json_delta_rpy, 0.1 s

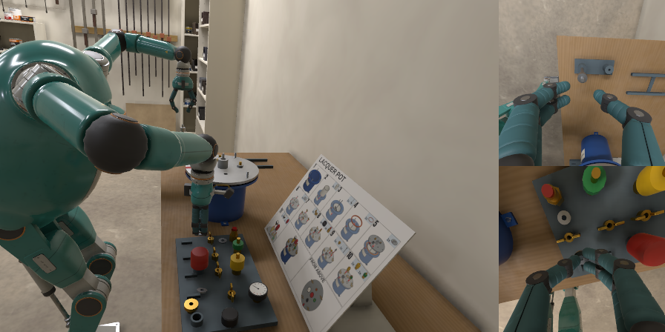R 402 -284 71, 2 0 -100, -23 -97 0, 3, tips 0 -11 145, 12 9 147, -12 10 147. L 395 423 249, 1 0 -100, 100 -1 1, 34, tips 0 26 145, 12 -25 147, -12 -25 146. Base. Camera 296 -1024 561, 27 89 -37, 96 -26 9

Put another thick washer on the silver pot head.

{"right": {"position": {"x": -0.2, "y": 8.5, "z": 20.6}, "grip": 0.00}}
